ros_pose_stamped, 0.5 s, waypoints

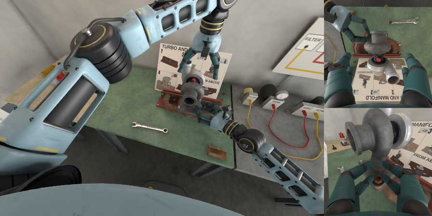R 479 -97 178, 66 71 -24, 73 -68 0, 18, tips 19 -18 131, 19 17 131, -19 17 131, -19 -17 131. L 530 -44 348, 1 1 -100, 9 100 1, 112, tips 19 66 131, 19 -66 131, -19 -66 131, -19 66 131. Base. Head 11 54. Camera 126 13 633, 57 12 -81, 20 -98 0
right_pose: {position: {x: 0.4787, y: -0.0973, z: 0.1784}, orientation: {x: -0.723, y: -0.316, z: -0.563, w: 0.246}}
right_gripper: {position: 0.0185}
right_thumb: {thumb_x: 0.0186, thumb_y: -0.0178, thumb_z: 0.1306}
right_index: {index_x: 0.0186, index_y: 0.0169, index_z: 0.1311}
right_middle: {middle_x: -0.0186, middle_y: 0.0173, middle_z: 0.1312}
right_ring: {ring_x: -0.0186, ring_y: -0.0167, ring_z: 0.1310}
left_pose: {position: {x: 0.5300, y: -0.0445, z: 0.3480}, orientation: {x: 0.047, y: 0.999, z: 0.003, w: 0.006}}
left_gripper: {position: 0.1117}
left_thumb: {thumb_x: 0.0185, thumb_y: 0.0658, thumb_z: 0.1314}
left_index: {index_x: 0.0186, index_y: -0.0659, index_z: 0.1314}
left_middle: {middle_x: -0.0186, middle_y: -0.0662, middle_z: 0.1309}
left_ring: {ring_x: -0.0186, ring_y: 0.0662, ring_z: 0.1311}
base: {forward: 0.0000, left: 0.0000, turn_left: 0.000}
head: {pan: 0.200, tilt: 0.943}

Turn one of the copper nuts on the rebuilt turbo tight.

right_pose: {position: {x: 0.4695, y: -0.1062, z: 0.1775}, orientation: {x: -0.707, y: -0.308, z: -0.583, w: 0.256}}
right_gripper: {position: 0.0187}
right_thumb: {thumb_x: 0.0186, thumb_y: -0.0175, thumb_z: 0.1306}
right_index: {index_x: 0.0186, index_y: 0.0179, index_z: 0.1311}
right_middle: {middle_x: -0.0186, middle_y: 0.0177, middle_z: 0.1314}
right_ring: {ring_x: -0.0186, ring_y: -0.0174, ring_z: 0.1309}
left_index: {index_x: 0.0186, index_y: -0.0658, index_z: 0.1315}
left_middle: {middle_x: -0.0186, middle_y: -0.0666, middle_z: 0.1307}
left_ring: {ring_x: -0.0186, ring_y: 0.0667, ring_z: 0.1307}
